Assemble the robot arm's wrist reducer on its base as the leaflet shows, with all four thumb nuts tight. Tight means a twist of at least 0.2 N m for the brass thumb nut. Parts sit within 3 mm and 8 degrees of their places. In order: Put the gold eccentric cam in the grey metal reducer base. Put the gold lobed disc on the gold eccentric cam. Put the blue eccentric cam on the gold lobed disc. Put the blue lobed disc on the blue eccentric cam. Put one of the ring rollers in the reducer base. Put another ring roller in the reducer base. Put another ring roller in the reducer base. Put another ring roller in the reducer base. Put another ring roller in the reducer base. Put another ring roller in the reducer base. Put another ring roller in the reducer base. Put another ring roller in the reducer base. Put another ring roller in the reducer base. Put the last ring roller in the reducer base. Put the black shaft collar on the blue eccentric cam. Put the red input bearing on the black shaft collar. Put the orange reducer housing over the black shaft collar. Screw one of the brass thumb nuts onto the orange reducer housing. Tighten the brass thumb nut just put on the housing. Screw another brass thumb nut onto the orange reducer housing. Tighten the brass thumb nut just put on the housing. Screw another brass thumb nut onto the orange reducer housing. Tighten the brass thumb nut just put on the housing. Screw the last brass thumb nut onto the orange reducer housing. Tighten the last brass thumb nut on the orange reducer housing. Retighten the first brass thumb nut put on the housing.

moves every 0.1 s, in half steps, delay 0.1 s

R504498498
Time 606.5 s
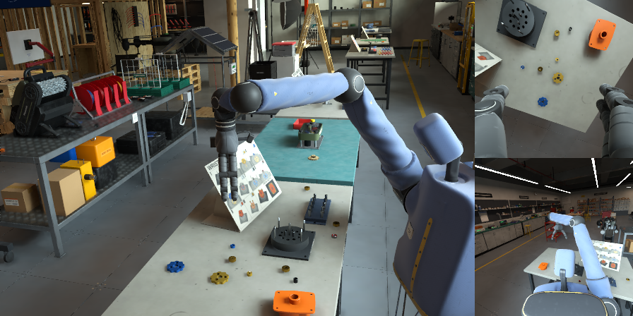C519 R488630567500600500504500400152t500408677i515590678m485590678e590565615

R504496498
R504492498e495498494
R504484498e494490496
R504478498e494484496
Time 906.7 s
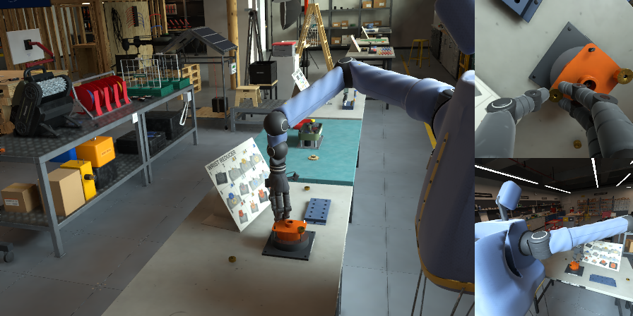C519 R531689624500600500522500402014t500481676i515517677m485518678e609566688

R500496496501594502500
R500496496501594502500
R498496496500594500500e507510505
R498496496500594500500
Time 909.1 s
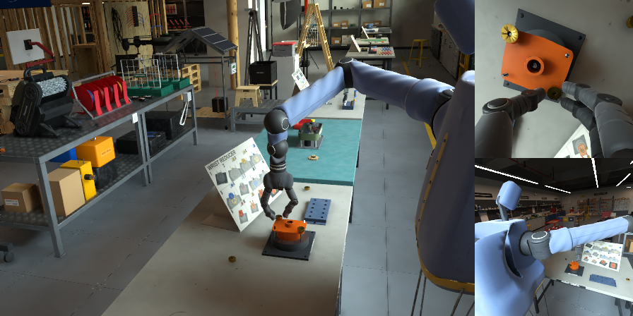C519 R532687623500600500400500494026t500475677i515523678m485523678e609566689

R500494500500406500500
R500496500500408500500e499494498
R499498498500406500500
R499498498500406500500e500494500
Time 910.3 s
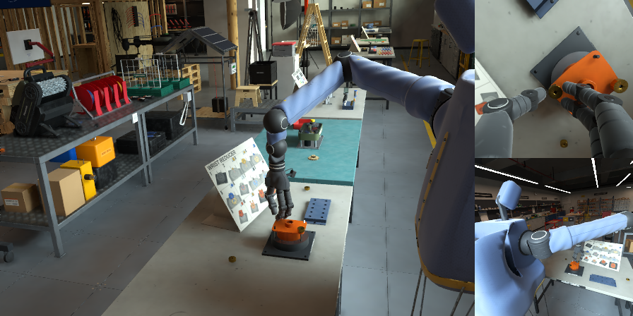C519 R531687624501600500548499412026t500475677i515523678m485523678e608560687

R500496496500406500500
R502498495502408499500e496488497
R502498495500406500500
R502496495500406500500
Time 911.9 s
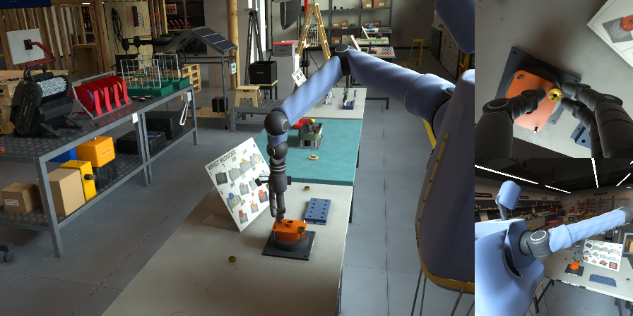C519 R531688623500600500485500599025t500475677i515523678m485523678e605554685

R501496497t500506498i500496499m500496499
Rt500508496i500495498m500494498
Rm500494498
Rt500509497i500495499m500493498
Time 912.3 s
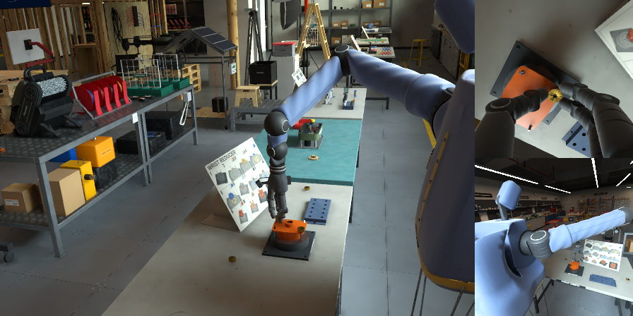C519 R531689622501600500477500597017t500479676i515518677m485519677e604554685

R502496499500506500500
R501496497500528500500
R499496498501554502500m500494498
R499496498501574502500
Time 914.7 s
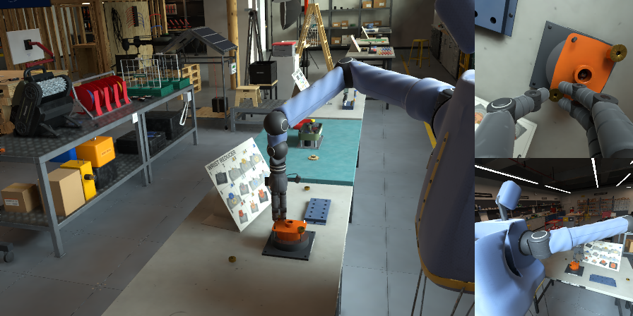C519 R532689624501600500487500401014t500481676i515517677m485518678e609567689

R500496496501594502500
R498496496500594500500
R499496498500594500500e503510501
R501496497501594502500
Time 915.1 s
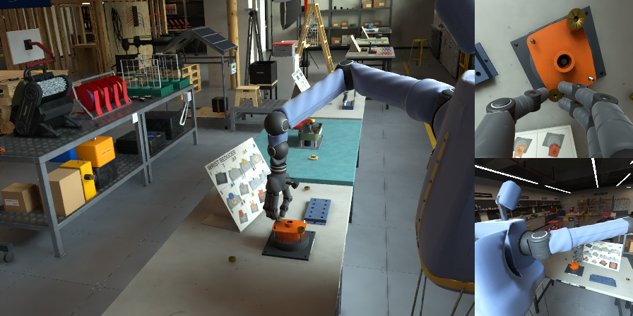C519 R532689623500600500427500432014t500480676i515516677m485517678e609569689

R500496496501596502500
R499496498500596500500e503512501
R498496496500592500500e500502500
R498496496501580502500e500480500
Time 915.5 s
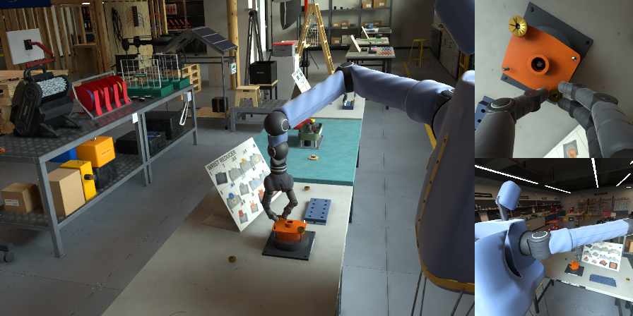C519 R532689623500600500401500487014t500480676i515516677m485517678e609571689

R499496498501568502500t500507498i500496499m500496499e499478498
R499496498500542500500t500502499i500499499m500499499
R499496498500518500500t500499500i500501500m500501500
Rt500498500i500503500m500502500
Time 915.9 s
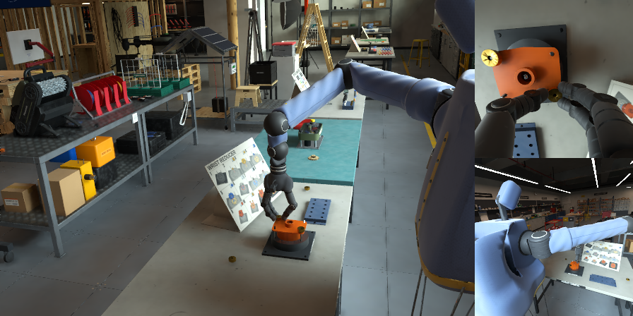C519 R532689623501600500410501543015t500479676i515516677m485518678e608568689

Rt500497500i500504500m500504500
hold
hold
R503494496500472500500i500502500m500502500
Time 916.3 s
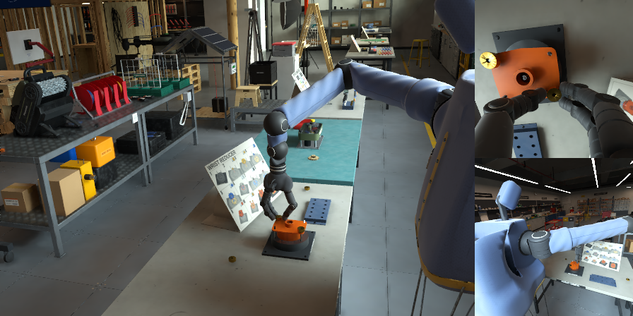C519 R531689623500600500411500545022t500476677i515519677m485521678e609568689

R504490498500444500500i500503501m500502500
R502488499500424500500e504488500
R502488499500412500500e501486497
R502490499500406500500e502490499
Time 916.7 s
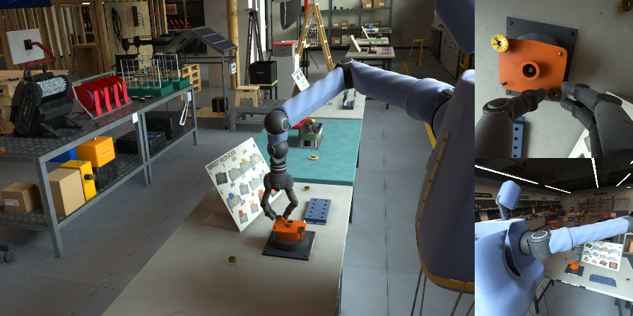C519 R532687623500600500401500512025t500475677i515522678m485523678e609566689

R500494500500406500500i500501500e503492501
R500496500500406500500
R500498500502406499500
R499496498502406499500e496492497
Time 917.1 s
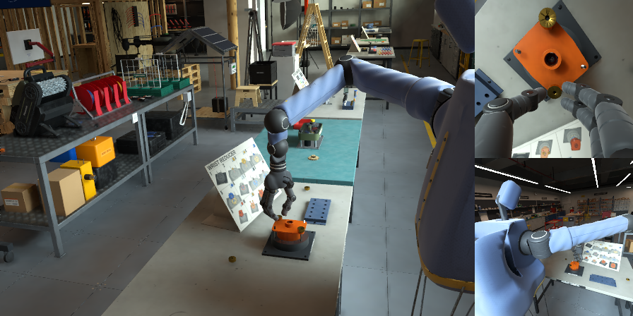C519 R532687624500600500412500452025t500475676i515523678m485523678e609564688

R499496498500406500500
R501496497500406500500e502490499
R501496497500406500500
R498496496500406500500e496490497
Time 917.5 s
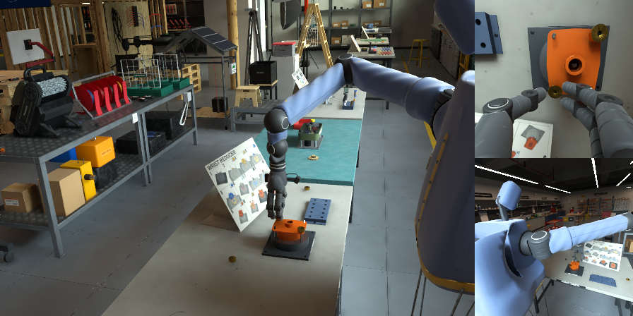C519 R531687624500600500472500404026t500475676i515523678m485523678e608562688

R499498498500406500500
R499498498500406500500
R501498497500408500500e496494496
R500496496500406500500
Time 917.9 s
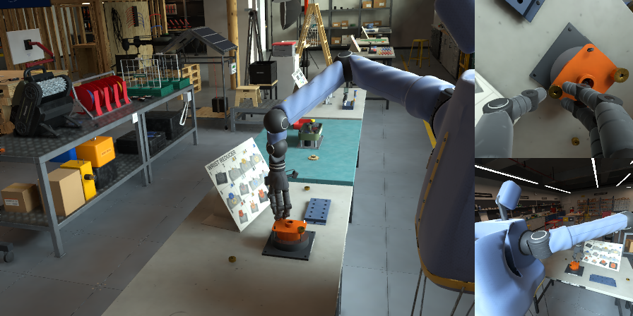C519 R531687624500600500540500408026t500475676i515523678m485523678e608560687

R500496496500408500500e496488496
R500498496500406500500
R500496496500406500500
R502496495500406500500e496492496
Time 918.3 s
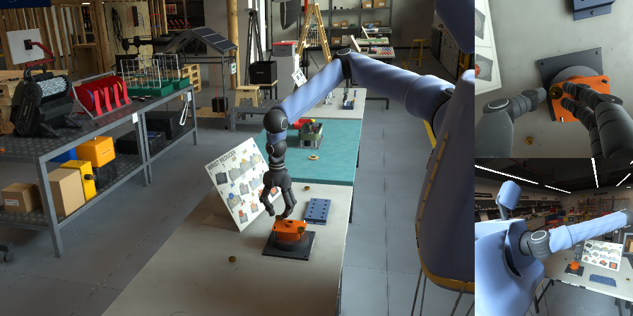C519 R530687624500600500590499456026t500475676i515523678m485523678e606557686

R502496495501406502500
R500496496501408502500e498488496
R503498496500408500500
R503498496500406500500e498490496
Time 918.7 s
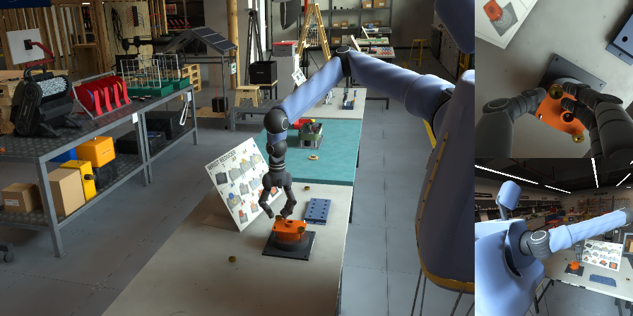C519 R530686623500600500599500516026t500475676i515523678m485523678e605554685

R503496496500404500500
R503496496500408500500
R503500496500406500500e496490496
R503502496500406500500
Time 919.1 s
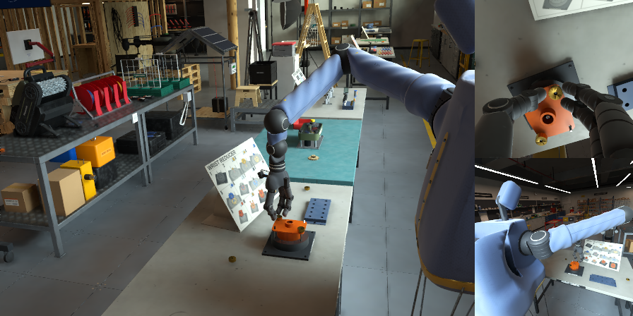C519 R531686623500600500566500575026t500475676i515523678m485523678e605552685

R503504496500408500500
R503504496500418500500e506524508
R504504498500434500500t500504500i500497500m500497500
R504502498500460500500t500510500i500490500m500490500
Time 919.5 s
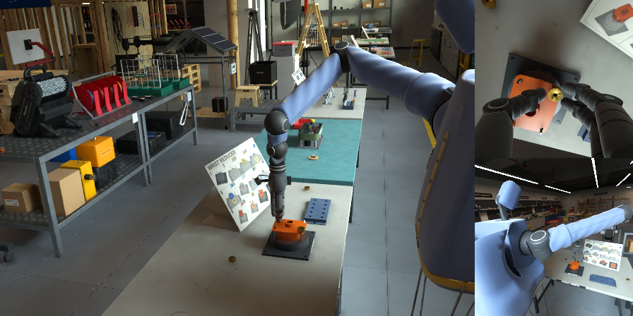C519 R531688622500600500503500600026t500475676i515523678m485523678e604551684

R501500497500482500500t500503499i500498500m500498500
R501498497t500504498i500498499m500498499
Rt500507496i500498498m500496497
Ri500496498
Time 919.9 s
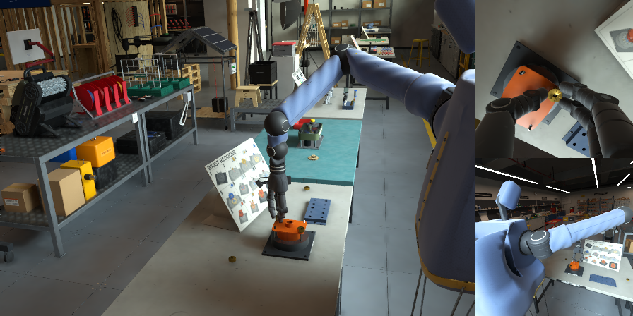C519 R531688623500600500477500597018t500478676i515519678m485520678e604552685

Rt500509497i500495498m500494498
R501496497503504501500i500496499
R501496497503528501500
R499496498500554500500
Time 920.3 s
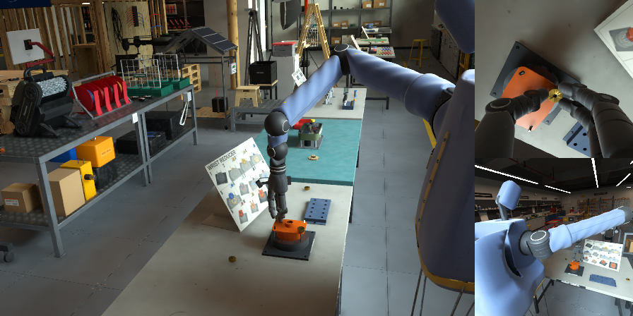C519 R531689622500600500479500598016t500480676i515517676m485519677e604552684

R500496500500576500500
R500496500500588500500
R499496498500594500500e508516507
R499496498501594502500
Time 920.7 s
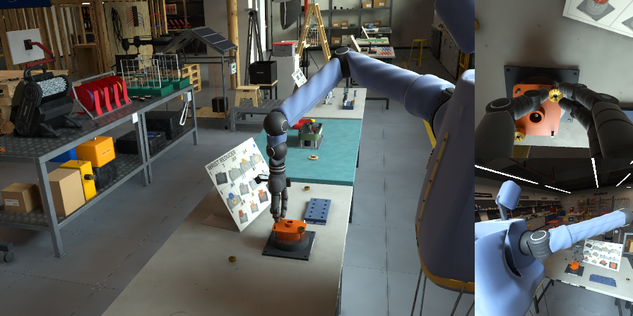C519 R531689623500600500529500596016t500480676i515517677m485519677e605556685

R499496498501594502500e504512503
R502496499500594500500
R502496499500592500500
R501496497500592500500e504512503
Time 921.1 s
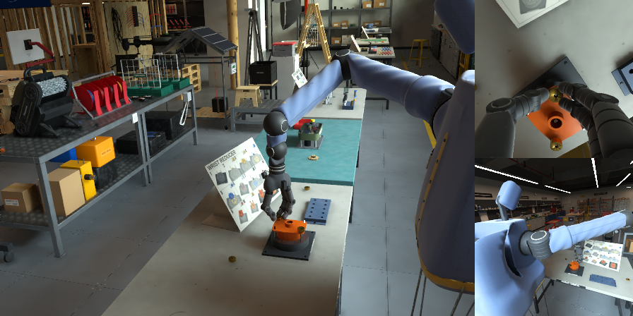C519 R530689623500600500588500547015t500480676i515517677m485520677e606558686

R501496497500594500500
R501496497501594502500
R501496497501596502500e504514503
R501496497500594500500
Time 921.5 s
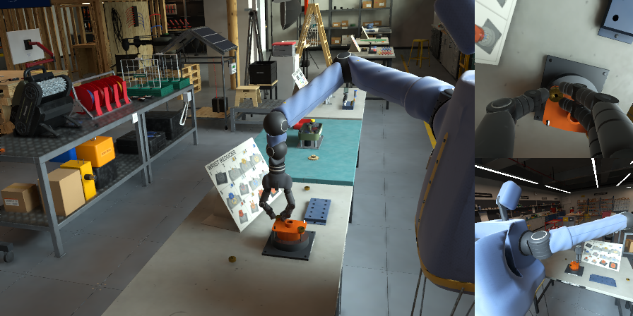C519 R531689624500600500598500479015t500481676i515517677m485520677e607561687

R501496497500594500500i500496499m500493498
R501496497500594500500e507514505
R501496497500594500500
R501496497500594500500
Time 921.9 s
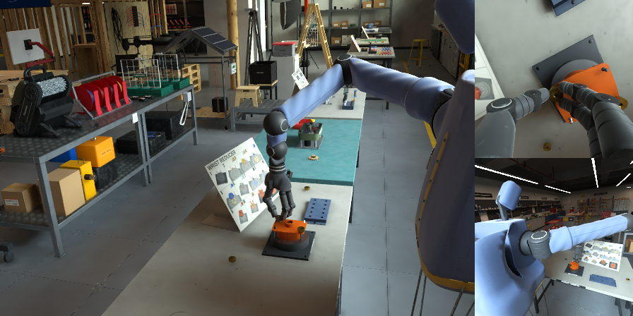C519 R531689624500600500562500421015t500481676i515518677m485519677e607563688

R501496497501596502500e506512504
R500496496501594502500
R500496496500594500500
R500496496500594500500i500494498e507512505
